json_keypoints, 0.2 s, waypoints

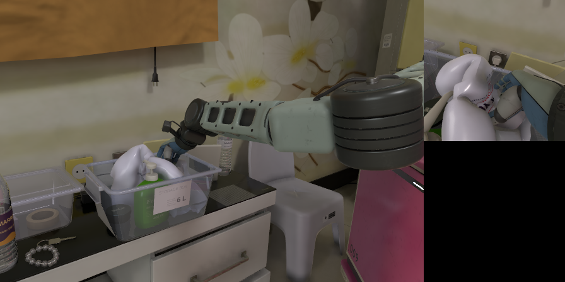R 973 -76 507, 37 21 -91, 49 -87 0, 42, tips 12 2 105, 13 77 105, 5 37 62, -8 34 55, -18 33 50. Camera 756 724 809, 9 -96 -25, -99 -10 4
{"arm": {"points": [929.3, -101.8, 616.1, 958.1, -49.5, 507.5, 988.5, -103.2, 507.2], "thumb": [12.5, 2.4, 104.8], "index": [12.7, 76.6, 105.4], "middle": [5.4, 36.6, 62.0], "ring": [-8.3, 33.7, 55.3], "little": [-18.0, 32.8, 50.1]}}

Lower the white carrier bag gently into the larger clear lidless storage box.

{"arm": {"points": [926.9, -102.4, 647.9, 957.1, -48.7, 540.2, 988.2, -103.6, 540.1], "thumb": [12.7, 1.0, 104.6], "index": [12.6, 77.6, 105.2], "middle": [5.4, 36.9, 62.2], "ring": [-8.5, 33.7, 55.4], "little": [-17.9, 32.8, 50.4]}}
